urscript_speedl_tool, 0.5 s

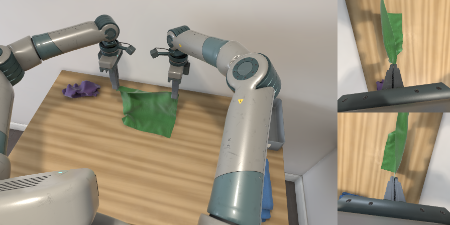R 44 787 650, -2 99 -11, 18 11 98, 2. L -199 787 694, -1 99 -11, -18 -11 -98, 2. Base. Camera 961, 2 81 58, 100 -2 0

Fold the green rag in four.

speedl(in_tool([0.001, 0.050, 0.034, 0.05, -0.01, 0.00]), a=5) # right
rq_move(244) # right
speedl(in_tool([0.000, -0.049, 0.034, -0.05, 0.00, 0.00]), a=5) # left
rq_move(253) # left
set_base([0.000, 0.000, 0.000])
